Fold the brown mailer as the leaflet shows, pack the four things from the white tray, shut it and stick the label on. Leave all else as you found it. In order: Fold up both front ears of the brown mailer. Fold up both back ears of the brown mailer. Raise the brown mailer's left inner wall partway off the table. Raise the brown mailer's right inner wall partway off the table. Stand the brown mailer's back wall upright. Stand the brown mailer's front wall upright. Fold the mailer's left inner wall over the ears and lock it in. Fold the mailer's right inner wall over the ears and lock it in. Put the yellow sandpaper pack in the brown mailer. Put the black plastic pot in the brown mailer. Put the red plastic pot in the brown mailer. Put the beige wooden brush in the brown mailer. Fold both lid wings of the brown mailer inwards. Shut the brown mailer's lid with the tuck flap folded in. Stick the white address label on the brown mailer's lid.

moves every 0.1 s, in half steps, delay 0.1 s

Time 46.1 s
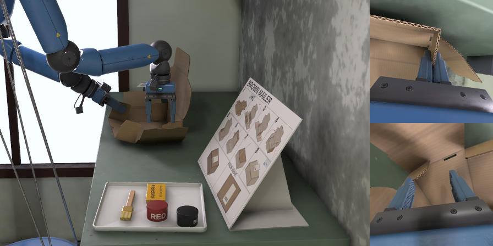C517 R483626669502600500400502502070e414565627 L448632718575563519476500597006e332565723

L523508505487500551500
L525512504486500558500
L525516504484500563500
L523522505485500568500
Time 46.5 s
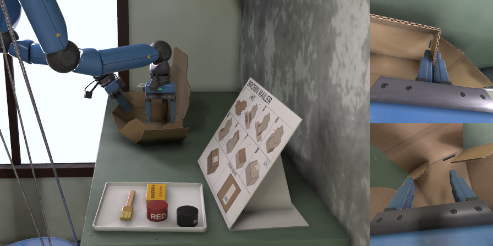C517 R483627669502600500400502502070e414565627 L453632719543590510476500597007e349569717

L523526505483500569500
L521530505484498566500
L516534505485498561500
L512534505488500552500
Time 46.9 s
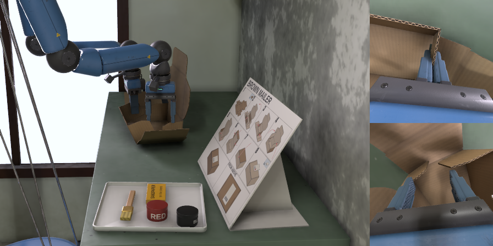C517 R483627669502600500400502502070e414565627 L457635719501600500476501597006e373570717

L506532503491500542500
R499512498499498510500 L501528502495498528500
R489508492496496518500
R484504488495488523500 L494518501501500502500
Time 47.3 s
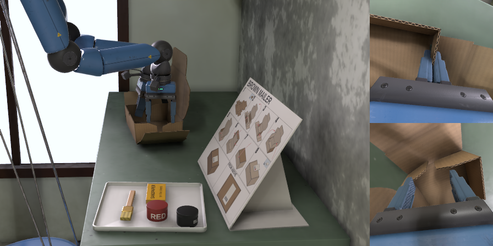C517 R482626668497600499400497500071e415565628 L459637720473596493476501597006e398563719

R489504483497474520500
R495506482501466511500
R497510486502472504500 L493516499
R497516490503482496500
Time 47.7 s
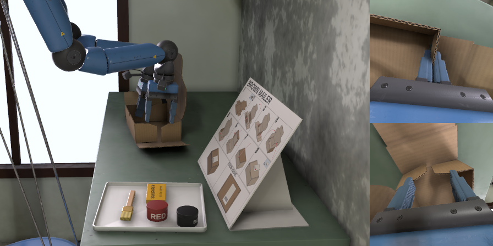C517 R481626665492600498402491480071e417564628 L459637720473596493476501597006e397563719

R496524493504490486500
R495528496503496485500
hold
hold
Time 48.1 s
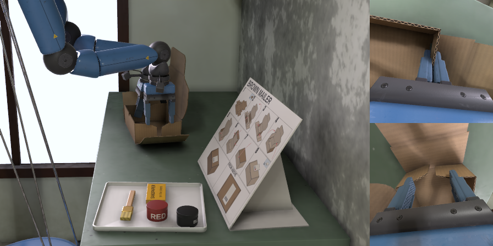C517 R482627665502600501403502475069e412566625 L458638720473596493476501597007e397563719

R494526497
hold
L503502501500500500500
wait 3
L503502501500500500514
hold
hold
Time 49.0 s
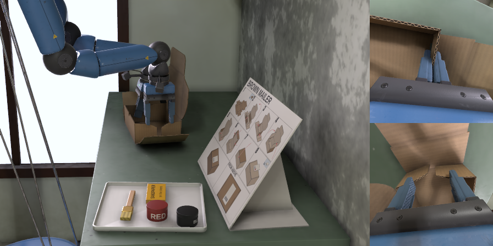C517 R482627665502600500403502475069e412566625 L458638720472596493476501597006e397563719

hold
hold
hold
L505492502501500497500
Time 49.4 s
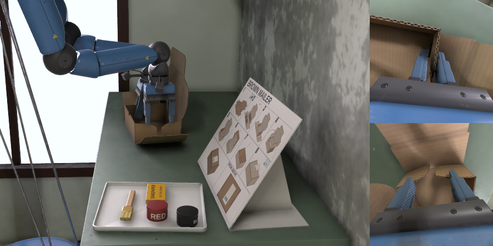C517 R482627665502600500403502475069e412566625 L458638720472596493476501597020e397563719

L509458509505500488500
L514426517507500480525
L513414532505498477500
L509422550502498478500
